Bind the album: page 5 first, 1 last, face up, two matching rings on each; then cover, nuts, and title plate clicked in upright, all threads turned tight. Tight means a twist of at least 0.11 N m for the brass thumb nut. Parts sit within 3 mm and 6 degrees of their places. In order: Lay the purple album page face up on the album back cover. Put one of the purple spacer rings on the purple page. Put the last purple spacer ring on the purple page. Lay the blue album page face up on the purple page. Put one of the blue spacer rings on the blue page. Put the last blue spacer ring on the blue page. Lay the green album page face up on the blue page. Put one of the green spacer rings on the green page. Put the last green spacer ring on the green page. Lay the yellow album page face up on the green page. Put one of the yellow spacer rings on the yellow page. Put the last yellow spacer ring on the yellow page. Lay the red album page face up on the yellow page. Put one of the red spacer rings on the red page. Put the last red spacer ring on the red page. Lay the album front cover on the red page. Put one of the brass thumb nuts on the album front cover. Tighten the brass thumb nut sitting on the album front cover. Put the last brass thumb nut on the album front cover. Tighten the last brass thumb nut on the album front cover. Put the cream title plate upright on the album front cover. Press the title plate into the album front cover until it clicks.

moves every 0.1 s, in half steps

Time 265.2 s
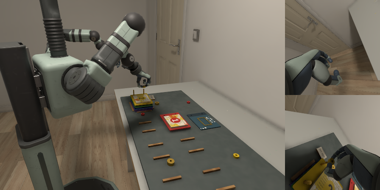C523 R501595495500600500592500539007t515525590i515551591m505538553r491536547e490507434 L448585575500600500432500427017t514481590i514440591m506464563r492466556e367522542

hold
hold
hold
R496504500
R494510503
R495512502
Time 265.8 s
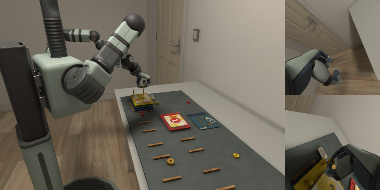C523 R500596495500600500592500539007t515525590i515551591m505538553r491536547e490508435 L448585575500600500432500427017t514481590i514440591m506464563r492466556e366522542

R498508499
R500506496
R500504496
R499502497
hold
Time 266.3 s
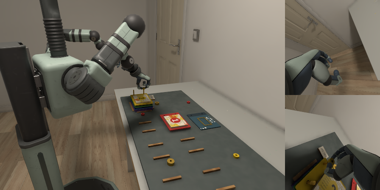C523 R500598495500600500592500539007t515525590i515551591m505538553r491536547e490509436 L448585575500600500432500427017t514481590i514440591m506464563r492466556e367522542

R498502499
hold
R499502497
R500502496
hold
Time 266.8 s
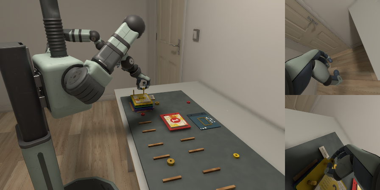C523 R500599495500600500592500539007t515525590i515551591m505538553r491536547e490509436 L448585575500600500432500427017t514481590i514440591m506464563r492466556e367522542

hold
hold
R499508497
R499516497
R499524497
R499524497
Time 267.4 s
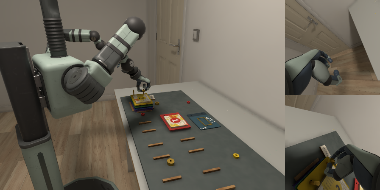C523 R500602495500600500592500539007t515525590i515551591m505538553r491536547e490511438 L448585575500600500432500427017t514481590i514440591m506464563r492466556e367522542

R499522497
R501518498t500505498i501495498
R501512498t500502499i500498499
R499506497t500499500i500501500
hold
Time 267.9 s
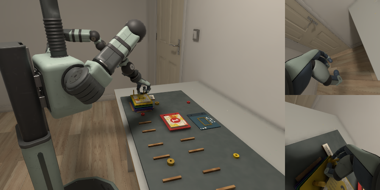C523 R500606495500600500592500539008t515524590i515552592m505538553r491536547e491513439 L448585575500600500432500427017t514481590i514440591m506464563r492466556e367522542

Rt500498500i500501500
Ri500501500
Rt500496500i500503499
Rt499495500i499506500m500499503r500499502
Rt499497500m500500505r500498505
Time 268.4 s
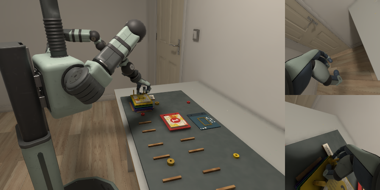C523 R500606495500600500592500539015t514519590i514557591m505537554r491535548e491513440 L448585575500600500432500427017t514481590i514440591m506464563r492466556e366522542

R499494497m500498506r501498506
R499482497t500501500m500500508
R504470489m500501507r500500503
R514460466m500501506r500500502
R525460441t500499500i500501500m500500502r500500502
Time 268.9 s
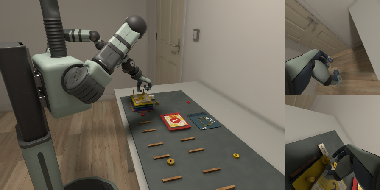C523 R502600491500600500592500539016t514520590i514559592m505537565r492534554e492509435 L448585575500600500432500427017t514481590i514440591m506464563r492466556e366522542

R540472422m500499499e540478426
R552486412i500501500e549490418
R560500407m500500498e550498413
R561506408e547504409
R562508406e545512404
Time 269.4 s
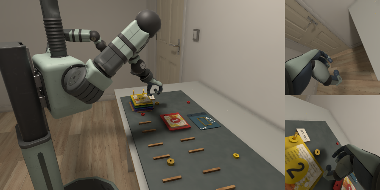C523 R516598469500600500592500539017t514519590i514560592m505537562r492534555e503506413 L448585575500600500432500427017t514481590i514440591m506464563r492466556e366522542

R561508405e540518397
R561510405e534526391
R561510405e526534385
R562508406e518540380
R562508406e508548377
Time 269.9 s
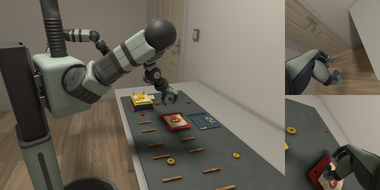C523 R532601445500600500592500539017t514519590i514560592m505537562r492534555e511513383 L448585575500600500432500427017t514481590i514440591m506464563r492466556e366523542

R561508408e499556376
R561510405e489566382
R561510405e481574389
R561508405e472582396
R561508408499500497500e469588410
